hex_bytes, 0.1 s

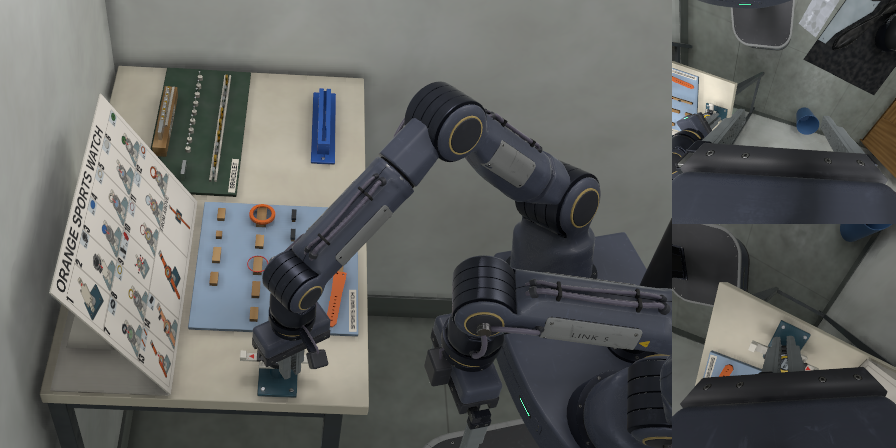R 6 1315 848, 0 100 0, -85 0 -52, 8. L 211 1063 640, 0 100 0, 25 0 -97, 110. Base. Camera 1384, 5 75 66, 100 -6 0

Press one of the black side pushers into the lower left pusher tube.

800800800800800800CA87FF7FC7FF800800800000800800800
